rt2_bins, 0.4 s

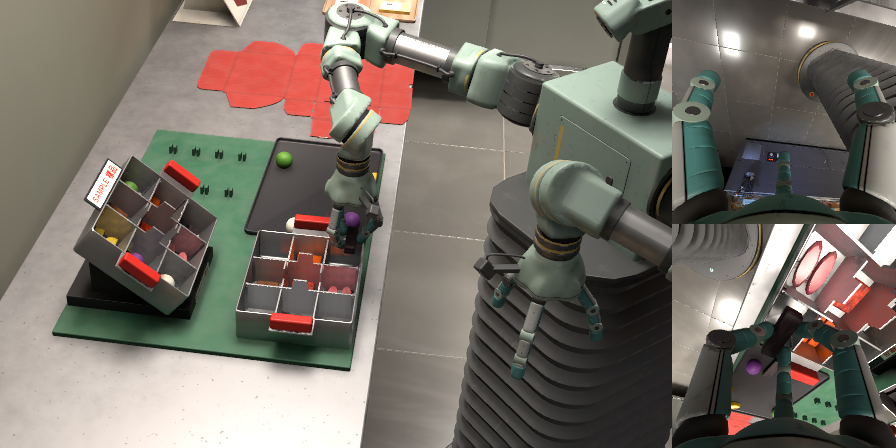R 372 -293 115, 0 0 -100, 77 -63 0, 28, tips 0 -22 146, 19 11 146, -19 11 146. L 418 234 310, 0 0 -100, 0 -100 0, 142, tips 0 82 147, 71 -41 147, -71 -41 147. Base. Camera 1261 944 1259, -46 -66 -59, -84 54 4

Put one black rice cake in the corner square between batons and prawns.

0 127 128 121 128 128 128 232 128 128 128 128 128 128 128 128 128 128 128 128 128 128 128 0 128 128 128 128 128 128 128 128 128 128 128 128
